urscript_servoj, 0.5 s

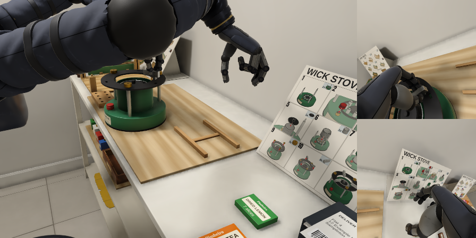R joints 117 50 -106 93 71 -87 80, 610 -331 261, 0 1 -100, 77 -64 0, 56, tips 15 11 124, 24 82 125, 6 82 126, -10 40 66, -21 39 60. L joints 113 13 -104 101 74 -91 111, 536 9 202, 3 2 -100, -91 -41 -4, 7, tips 15 -36 124, 23 -58 125, 7 -58 125, -10 -43 56, -22 -41 51. Torso joints 630. Base. Camera 103 -832 479, 49 76 -43, 85 -53 2
servoj([2.0452, 0.8743, -1.8553, 1.6258, 1.2415, -1.5228, 1.4031]) # right
rq_move(107) # right
set_thumb([0.015, 0.011, 0.124]) # right
set_index([0.024, 0.082, 0.125]) # right
set_middle([0.006, 0.082, 0.126]) # right
set_ring([-0.010, 0.040, 0.066]) # right
set_little([-0.021, 0.039, 0.060]) # right
servoj([1.9702, 0.2196, -1.8191, 1.7568, 1.2866, -1.5862, 1.9340]) # left
rq_move(236) # left
set_thumb([0.015, -0.036, 0.124]) # left
set_index([0.023, -0.058, 0.125]) # left
set_middle([0.007, -0.058, 0.125]) # left
set_ring([-0.010, -0.043, 0.056]) # left
set_little([-0.022, -0.041, 0.051]) # left
set_torso([0.630])
set_base([0.000, 0.000, 0.0000])

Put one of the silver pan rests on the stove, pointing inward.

servoj([2.0454, 0.8754, -1.8550, 1.6256, 1.2420, -1.5221, 1.4023]) # right
set_middle([0.006, 0.082, 0.125]) # right
servoj([1.9600, 0.1744, -1.8127, 1.7304, 1.2931, -1.6069, 1.9649]) # left
rq_move(255) # left
set_thumb([0.017, -0.050, 0.120]) # left
set_index([0.022, -0.052, 0.123]) # left
set_middle([0.006, -0.050, 0.122]) # left
set_ring([-0.011, -0.042, 0.057]) # left
set_little([-0.021, -0.042, 0.052]) # left
set_base([0.000, 0.000, -0.0002])
